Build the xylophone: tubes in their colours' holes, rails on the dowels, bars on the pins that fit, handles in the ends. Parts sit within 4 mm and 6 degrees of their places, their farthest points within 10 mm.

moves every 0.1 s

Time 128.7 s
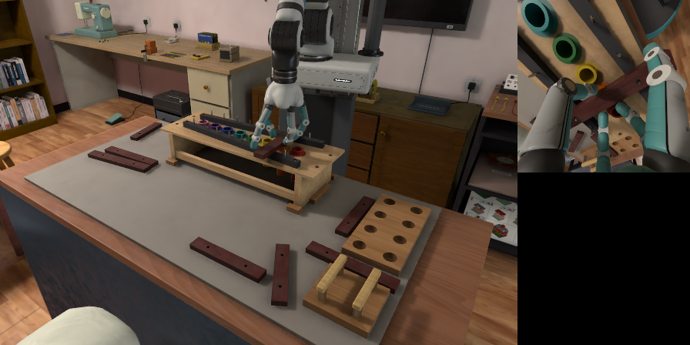C530 R516600480499600500582501443042t500471646i590471645m517523646r482523646l410471645e536464548

R489479505500502500500t500499500i513496493m501501501r500501501l487496493
R478478509500505500500i516495490r500501501l486495491
R463484516500509500500t500499500i516495489m500501501l488496492
R452491520500512500500i512496490
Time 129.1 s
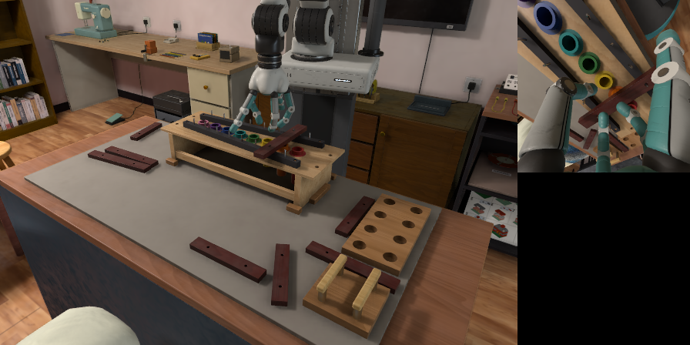C530 R504592485499600500576500435044t500470646i606466635m518524647r482524646l398467638e535462554

R448496522500513500500i508497493l489496490
R447498522500514500500i505498495l490497491
R447500522500514500500l491497492
R448501521500514501500l493498494
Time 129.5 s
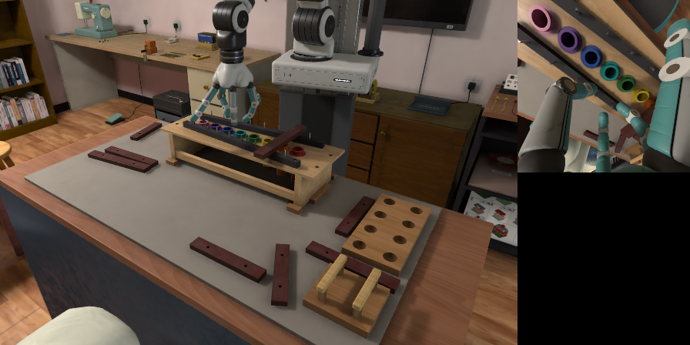C530 R481592494500600500561500420044t500470646i612464630m518524647r482524646l391464633e528463556

R448501521500514501500l494498494
R448501521500513501500l497499497
R448502522500513501500
R448502522500514500500
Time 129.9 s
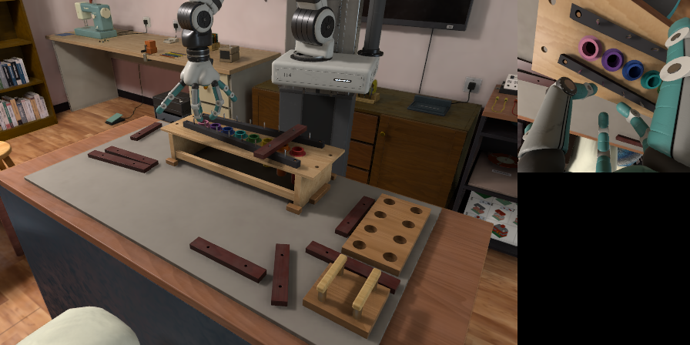C530 R458593503500600500543500410044t500470646i612464629m518524647r482524646l387463629e518465556

R449502522500513500500
R449502522500513501500
R449502522501513501500
R449503522501513501500
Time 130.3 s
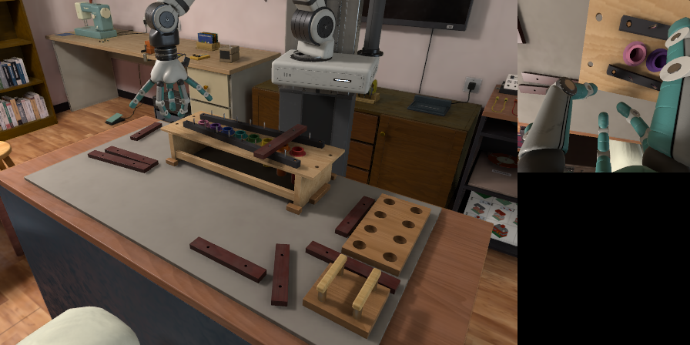C530 R435594512500600500524500403044t500470646i612464629m518524647r482524646l387463629e506471556

R449505522500513501500
R449507521500514501500
R450511520500516500500
R452514518500517500500
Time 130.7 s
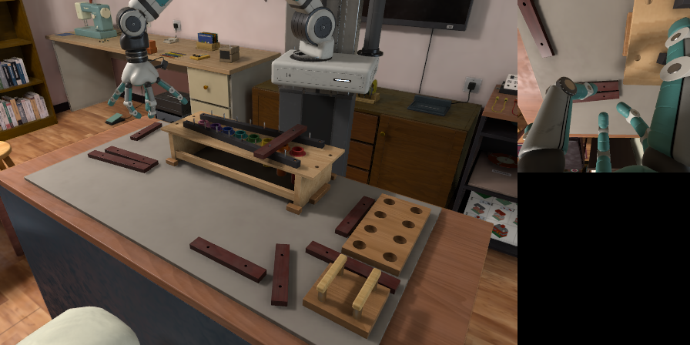C530 R412599520501600500501500400044t500470646i612464629m518524647r482524646l387463629e492480556

R456518515500518501500
R462522511500519501500
R468525508500519501500
R471526505500519501500
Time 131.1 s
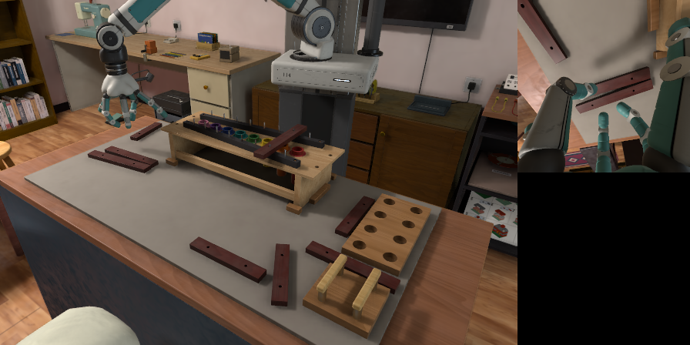C530 R395609525501600500473500404044t500470646i612464629m518524647r482524646l387463629e479493556

R474527503500519501500
R479526502500517501500
R485520501500513501500
R491512500500508501500
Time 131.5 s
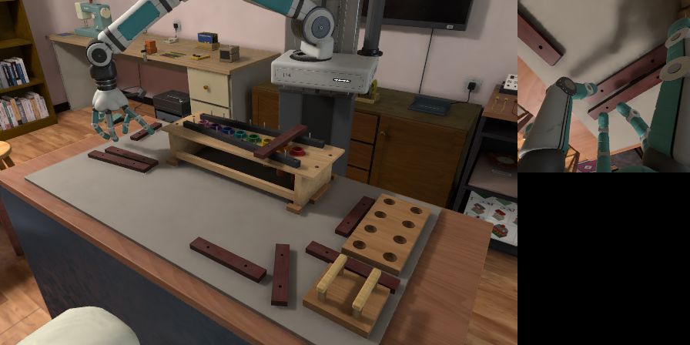C530 R386619525501600500452501413044t500470646i612464629m518524647r482524646l387463629e471506555

R497504500
R501499501499501501500
hold
R501499500500500500500
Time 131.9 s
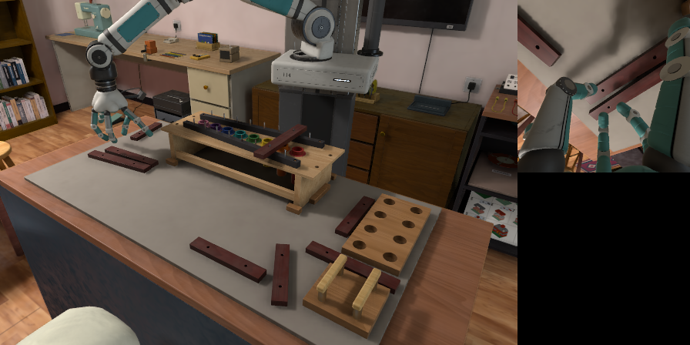C530 R386620525500600499450500414044t500470646i612464629m518524647r482524646l387463629e470507555

R501499500
hold
hold
hold
R502498500
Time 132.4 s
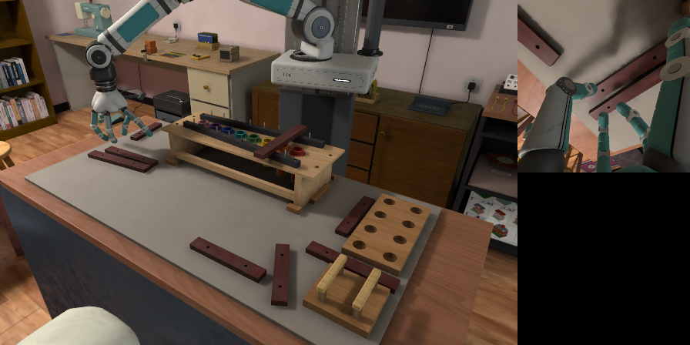C530 R386620525500600500450500413044t500470646i612464629m518524647r482524646l387463629e470508555

hold
hold
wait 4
R502504501
R502510501
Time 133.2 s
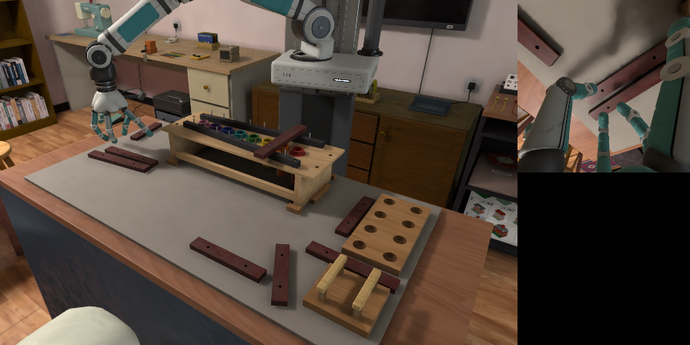C530 R386621525500600500450500413044t500470646i612464629m518524647r482524646l387463629e470508555

R501518501
R501523501
R501519501
R501512501
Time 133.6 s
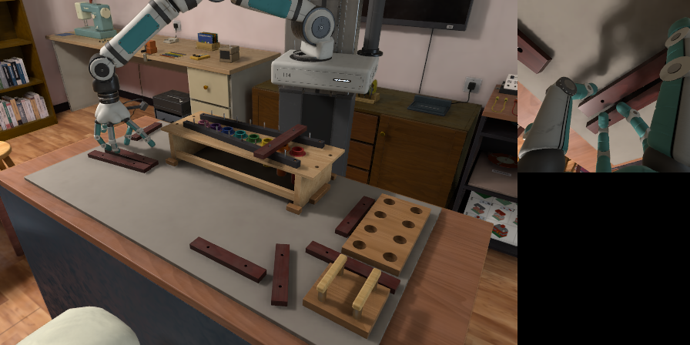C530 R386630525501600500450500413044t500470646i612464629m518524647r482524646l387463629e468513554

hold
R502501501
R503499504
R505499507
